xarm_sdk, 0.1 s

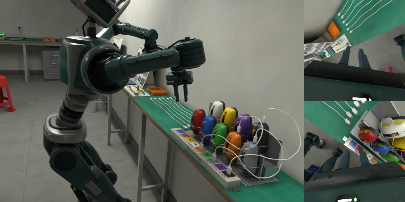R 408 -148 979, 21 -3 -98, 77 -62 18, 28. L 409 278 1048, 21 45 -87, -70 -55 -46, 26. Base. Camera -157 -1187 1307, 36 89 -28, 93 -35 7
right.set_servo_cartesian([407.6, -147.8, 979.0, 169.6, -6.0, 52.4])
right.set_gripper_position(214)
left.set_servo_cartesian([409.3, 278.1, 1047.9, -152.2, 11.7, -46.0])
left.set_gripper_position(199)
base.move(0.0, 0.0, 0.0)

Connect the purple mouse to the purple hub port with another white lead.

right.set_servo_cartesian([407.4, -148.5, 979.0, 169.6, -6.2, 52.4])
left.set_servo_cartesian([409.1, 277.3, 1048.3, -152.1, 11.8, -46.0])
base.move(-6.2, 22.8, 4.4)
